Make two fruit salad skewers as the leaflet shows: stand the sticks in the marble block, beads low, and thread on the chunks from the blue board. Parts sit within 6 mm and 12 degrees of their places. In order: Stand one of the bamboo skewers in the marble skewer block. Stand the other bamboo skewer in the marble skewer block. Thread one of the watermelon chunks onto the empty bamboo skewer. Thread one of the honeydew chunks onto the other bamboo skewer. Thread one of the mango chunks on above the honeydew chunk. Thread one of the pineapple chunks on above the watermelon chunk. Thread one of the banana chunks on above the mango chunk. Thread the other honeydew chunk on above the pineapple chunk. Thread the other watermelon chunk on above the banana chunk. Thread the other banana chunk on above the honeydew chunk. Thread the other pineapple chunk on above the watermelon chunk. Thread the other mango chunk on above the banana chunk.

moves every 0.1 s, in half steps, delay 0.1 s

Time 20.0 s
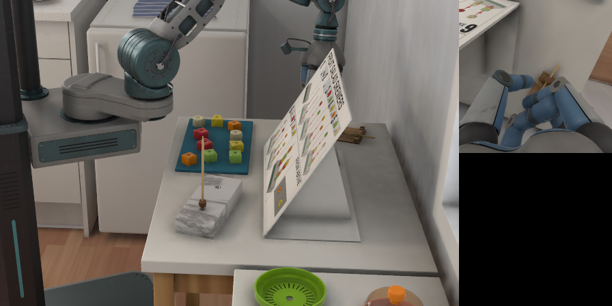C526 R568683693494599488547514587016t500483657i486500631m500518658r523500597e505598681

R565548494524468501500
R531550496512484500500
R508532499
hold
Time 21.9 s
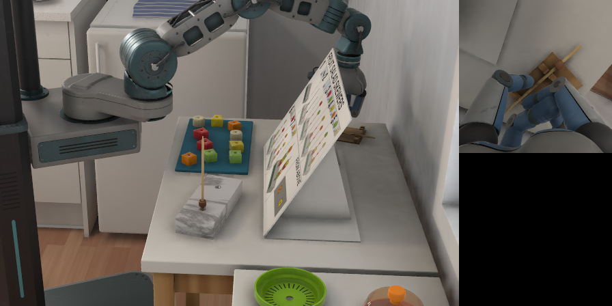C526 R574695693495600495537506593016t500483657i486500631m500518658r523500597e512607676

hold
hold
hold
Rt500505501m500496500
hold
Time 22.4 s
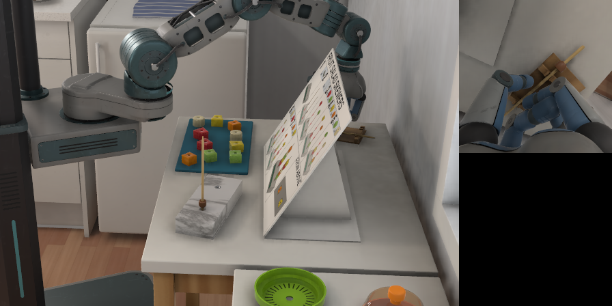C526 R574697693495600495537506593015t500483658i486500631m500518658r523500597e513607677

Rt500506500m500496500
Rt500505499m500496500
Rt500503499m500495499
Rm500495499
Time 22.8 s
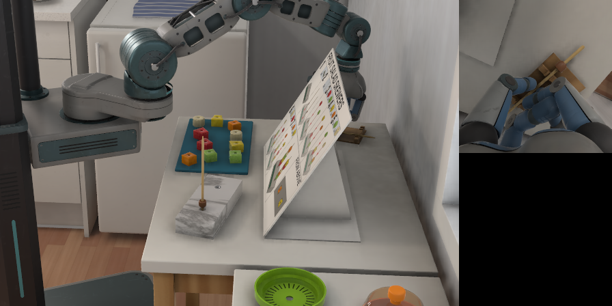C526 R574697693495600495537506593003t500490658i486500631m500513658r523500597e513607676

Rm500494498
Rt500501500m500493498
Rt500502500m500493497
Rt500504499m500492496
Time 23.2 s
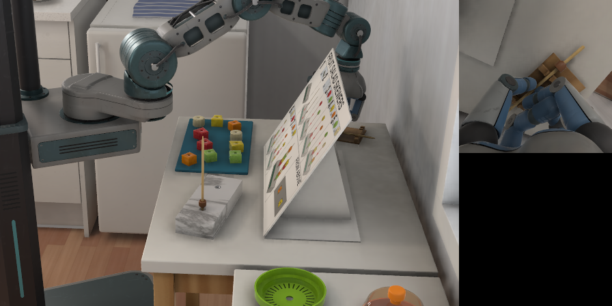C526 R574696693495600495537506593001t500489658i486500631m500509657r523500597e513607676

Rt500505498m500492496
Rt500507497
R500496500t500508495m500492496
R498472502
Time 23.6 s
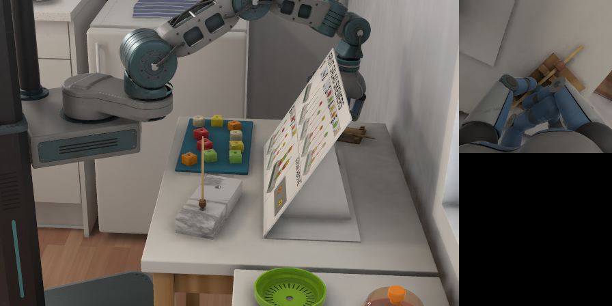C526 R574696693495600495537506593000t500490658i486500631m500509657r523500597e512607676

R494444503498502500500e484480500
R468432512488506497500t500500499m500497498
R442434525479512493500t500500501
R419442538471518490500
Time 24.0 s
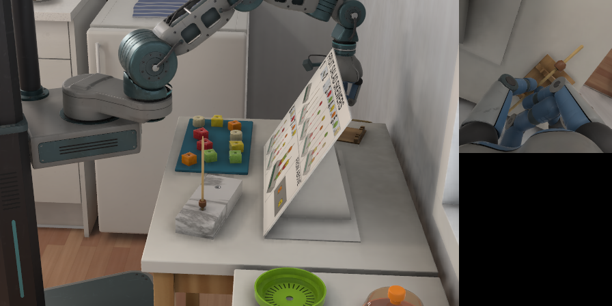C526 R568683695497599489542512590001t500489658i486500631m500510657r523500597e505599680

R406452539468520486500t500502500m500496497
R399456534464522483500t500504498m500495497
R396458523462524483500t500506497m500494497
R395464503462526481500
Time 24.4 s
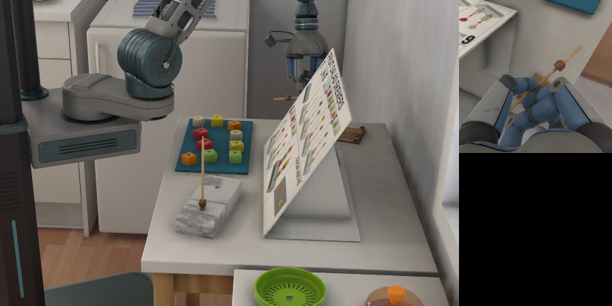C526 R548673702505594466558525578001t500489658i486500631m500509657r523500597e490589691

R396470477463528477500
R404478450465528477500
R416486431467526478500t500501499m500497499e460496501
R428492416470524478500t500501498m500495498e462500483
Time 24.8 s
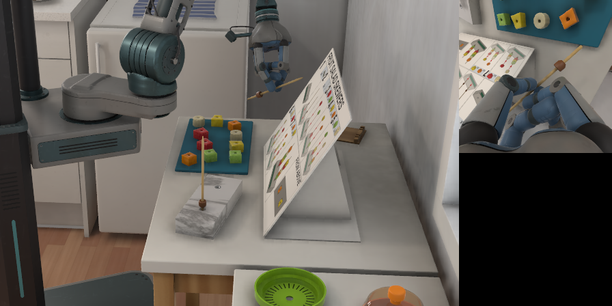C526 R528668692512581443576530558001t500490658i486500631m500509657r523500597e478585693

R433498407474522481500t500502497m500493497e465492473
R441502404476520481500t500503497m500492496e471490472
R448502401476518481500t500505497m500492496e473496472
R450500397474516479500t500507498m500493496e471502474
